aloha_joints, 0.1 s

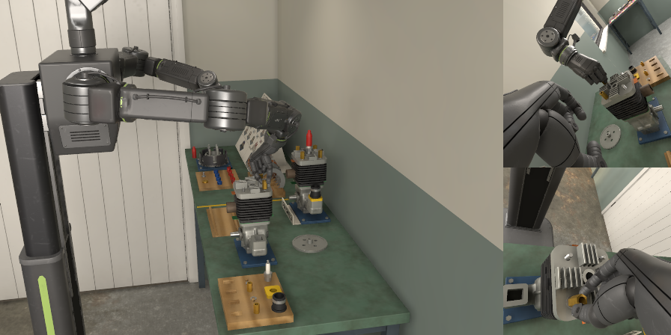R joints 86 16 -104 69 118 -74 -91, 513 -27 237, 15 -15 -98, -73 66 -21, 3, tips 12 28 105, 14 50 105, 5 37 61, -8 34 55, -18 33 49. L joints 79 80 -93 114 129 -38 -61, 447 228 313, 12 -29 -95, -35 88 -31, 18, tips 14 -18 90, 14 -60 91, 5 -36 62, -8 -34 55, -18 -32 50. Torso joints 855. Base. Camera 230 -1392 776, 17 93 -34, 98 -18 -2
[1.380, 1.391, -1.629, 1.989, 2.255, -0.655, -1.064, 0.22, 0.014, -0.018, 0.090, 0.014, -0.060, 0.091, 0.005, -0.036, 0.062, -0.008, -0.034, 0.055, -0.018, -0.032, 0.050, 1.506, 0.272, -1.818, 1.204, 2.059, -1.289, -1.593, 0.03, 0.012, 0.028, 0.105, 0.014, 0.050, 0.105, 0.005, 0.037, 0.061, -0.008, 0.034, 0.055, -0.018, 0.033, 0.049, 0.855, 0.000, 0.000, 0.000]

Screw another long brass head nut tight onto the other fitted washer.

[1.381, 1.392, -1.629, 1.991, 2.254, -0.655, -1.063, 0.23, 0.014, -0.018, 0.090, 0.014, -0.060, 0.091, 0.005, -0.037, 0.062, -0.008, -0.034, 0.055, -0.017, -0.033, 0.050, 1.531, 0.345, -1.855, 1.319, 2.040, -1.095, -1.221, 0.00, 0.014, 0.047, 0.098, 0.016, 0.033, 0.098, 0.006, 0.037, 0.059, -0.008, 0.033, 0.052, -0.017, 0.033, 0.048, 0.855, 0.000, 0.000, 0.000]
